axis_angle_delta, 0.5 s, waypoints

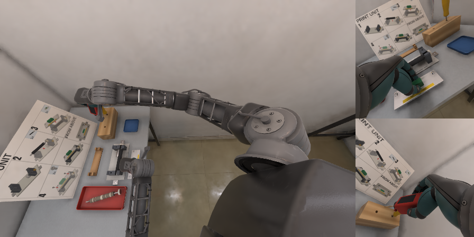R 686 -192 1101, 35 -17 -92, 91 29 30, 36, tips 15 19 124, 21 71 125, 4 70 125, -12 68 122. L 468 -68 849, 10 -15 -98, -92 -38 -3, 15, tips 15 -32 125, 21 -62 126, 4 -63 126, -13 -61 122. Camera 189 -58 1590, 21 -43 -88, -90 -44 0

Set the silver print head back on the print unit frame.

right position: 0.0 0.0 0.1; rotation: -0.18 -0.84 0.51 0.1; gripper: 2.2; thumb: 0.0 2.9 -0.8; index: 0.0 -1.5 -0.3; middle: 0.0 -0.9 -0.3; ring: 0.0 -0.6 -0.2
left position: 0.0 0.0 1.1; rotation: 0.31 -0.65 0.69 0.8; gripper: 0.0; thumb: 0.2 -1.9 -0.8; index: -0.1 1.3 -0.5; middle: 0.0 0.8 -0.3; ring: 0.1 0.7 -0.1
